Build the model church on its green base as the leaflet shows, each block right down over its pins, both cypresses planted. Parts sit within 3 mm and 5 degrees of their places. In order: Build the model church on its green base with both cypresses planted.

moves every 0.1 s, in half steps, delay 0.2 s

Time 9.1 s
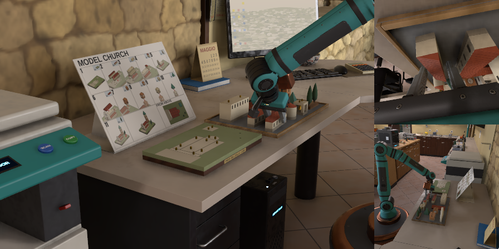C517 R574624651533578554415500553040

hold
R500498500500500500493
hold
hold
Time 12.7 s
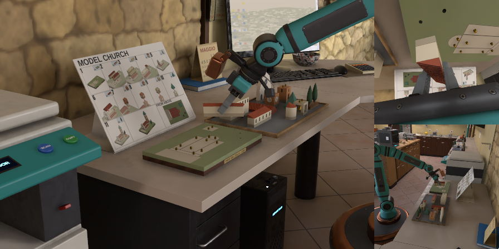C517 R523605619443582512480501402026

R457504465498448502500
R456504462498444502500
R455506459498440504500
R451508455498434504500
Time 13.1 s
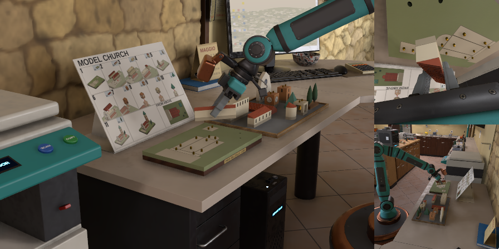C517 R515606612442581494511501401026

R449510454495430503500
R448510453495428505500
R449514453494430504500
R456518458496438504500
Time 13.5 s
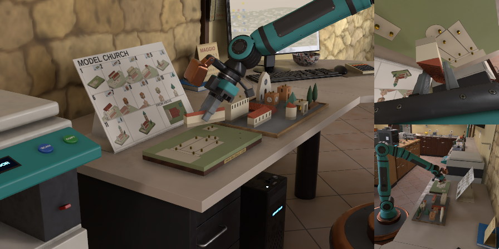C517 R507608605447580472548501412026

R465520466495448504500
R477520477496464502500
R488520486497478500500
hold
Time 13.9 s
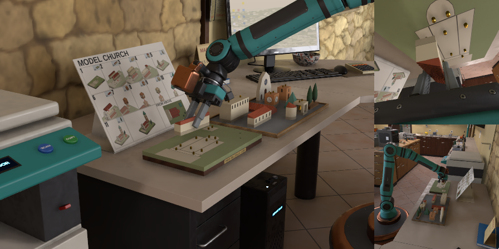C517 R500610598458578454574501433026

R500506497
hold
hold
R500500500
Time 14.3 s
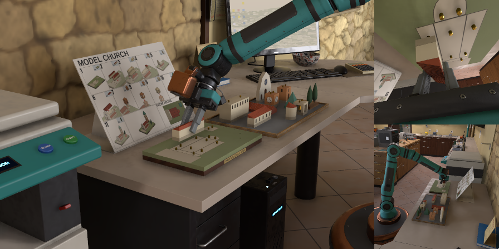C517 R498613597462578450580500440026

R501504499
R501508499500498500500
R501512499
R501512499
R501512499
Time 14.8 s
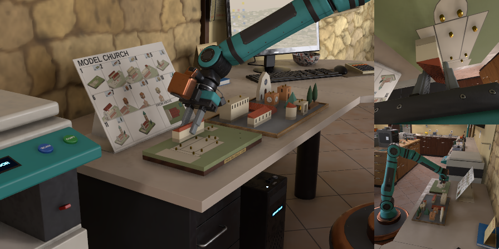C517 R498615597463578449580500441026

R501510499
R501510499
R501510499
R501510499
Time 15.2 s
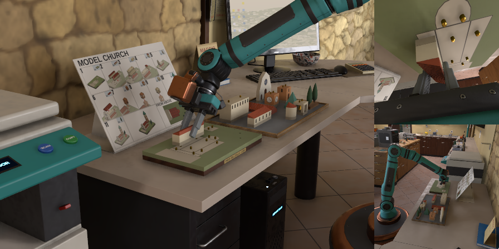C517 R498617596463578449581500441026

R501508499
R501506499
hold
hold
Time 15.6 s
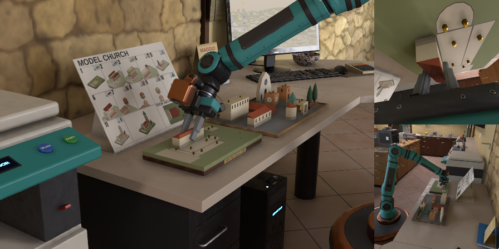C517 R498619596463578449581500441026

R500500500500500500510
R500498500500500500509
hold
hold
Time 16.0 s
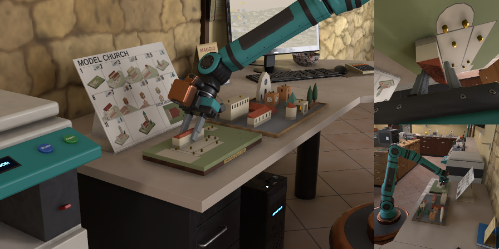C517 R498620596463577449581500441036

hold
hold
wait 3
R503482500
R504462504
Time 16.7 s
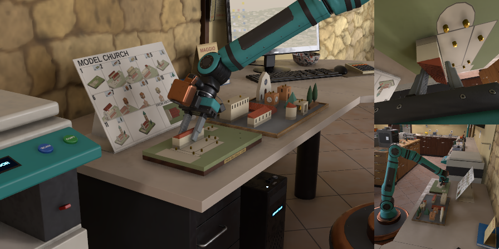C517 R498619596463578449581500441035

R511426512
R523402523
R544394541
R564402560499500501505
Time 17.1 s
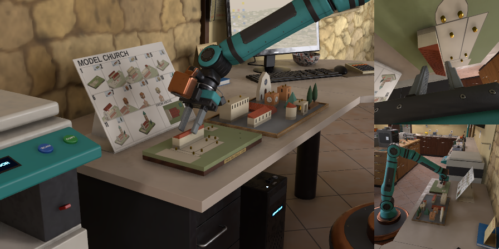C517 R499610598463578449581500441035

R582428580
R591454590
R597478596499500501500
R599496599
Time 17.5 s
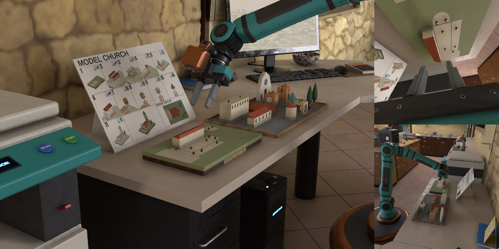C517 R510596609462577448581500441040

R599510599
R600518599500500500500
R597524599499500499500
R598528600497500500500
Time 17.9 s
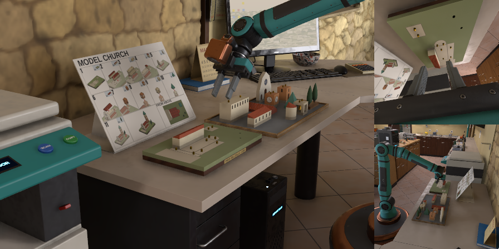C517 R529596628461576448580501441040

R598532597
R598534597
R597536595500500500500
R596540594
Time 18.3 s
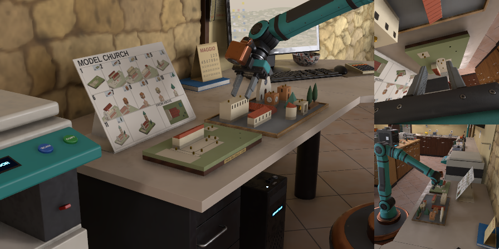C517 R543600643460575447580500441040

R586542586
R573542571500500500500
R550538549
R531532528
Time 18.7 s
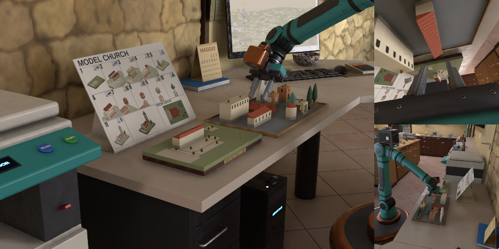C517 R561608661460574446580500440040

hold
R506508503
hold
hold
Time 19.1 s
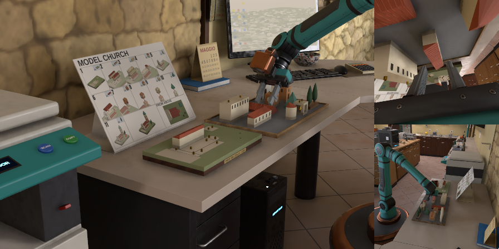C517 R564612665460574446580500440040

hold
R496508490
R489520483500498500500
R484540474
R483552472
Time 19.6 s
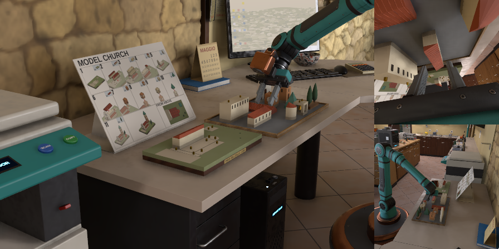C517 R564613664460574446580500440040

R488550478
R494538487
hold
R500506497
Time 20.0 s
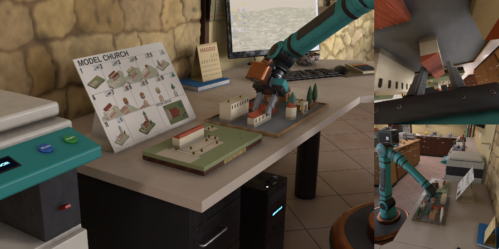C517 R561622660461574446581500441040

hold
R501498499500500500493
hold
hold
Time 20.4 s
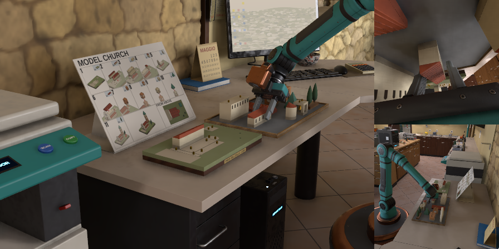C517 R561624660461574446581500441040

hold
R501498499501500499481
hold
hold
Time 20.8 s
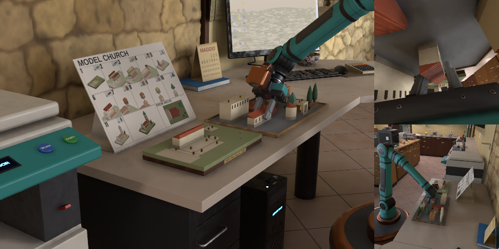C517 R561624660461574446581500441025

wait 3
R500484497
R496470490
R482452465
R464446438
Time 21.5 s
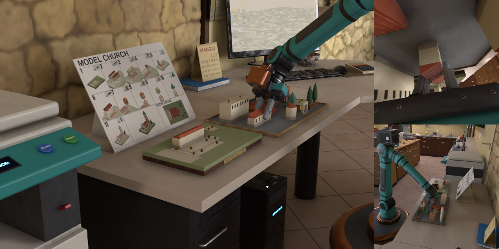C517 R561623660461575446581499441026

R447450413
R436460399
R433470391
R431478387
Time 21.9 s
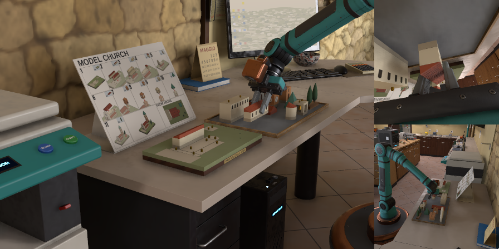C517 R554614649462575446581499441026

R432482387
R432484387
R431486387
R430488388
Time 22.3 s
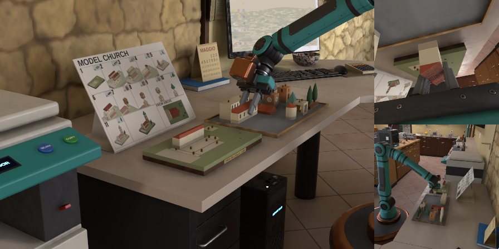C517 R542611630462575446581499441026

R429492387
R429494387
R430496388
R433500391
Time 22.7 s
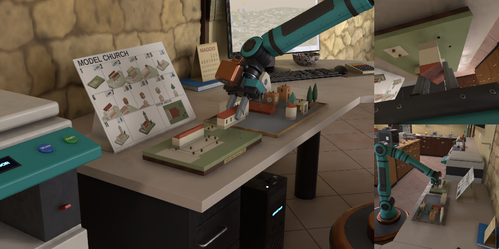C517 R529610611462575447581499441026

R440508403
R451516418
R466518444
R482520468500502503500
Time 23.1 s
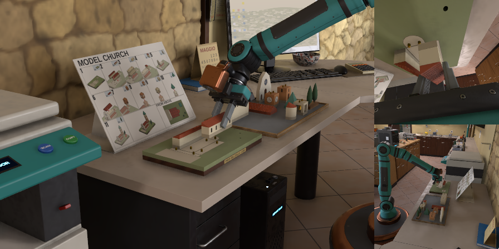C517 R518610593462575446581499441026

hold
hold
hold
R500498500
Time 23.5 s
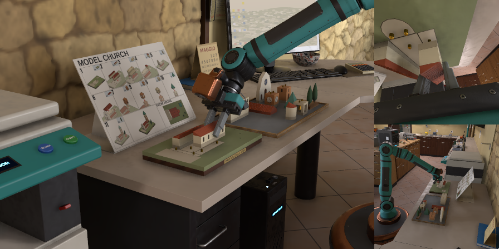C517 R514614587460575447580500441026

hold
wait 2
R503500500
R503504500499498501500
R503508500497498500500
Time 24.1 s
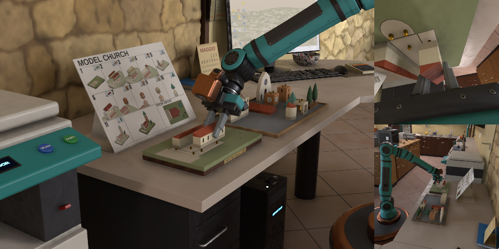C517 R514614587460575447580500440026

R501510501
R503512500
R503510500
R501510499
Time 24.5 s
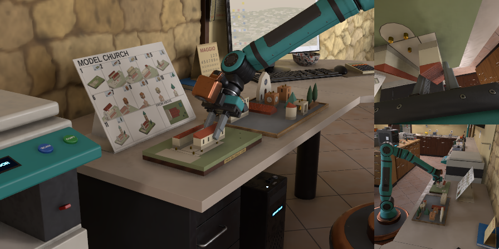C517 R514616587461574445581499441026

R501510499
R501510499
R503508500
hold
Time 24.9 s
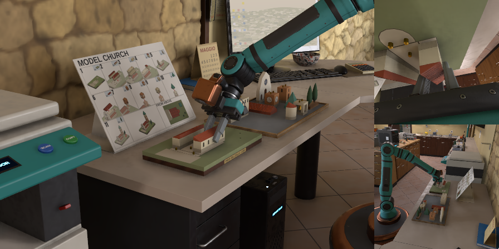C517 R514618587461574445581499441026

hold
hold
R500500500500500500510
R500498500500500500509
